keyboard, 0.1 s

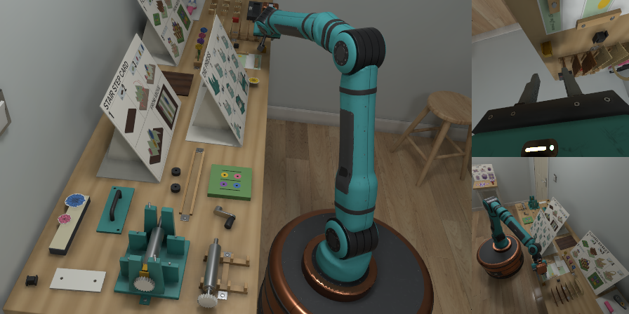R 206 895 1796, 6 67 74, -100 0 8, 44. Camera 1783, 6 66 75, 100 -9 0

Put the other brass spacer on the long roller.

> a1 f10 w4
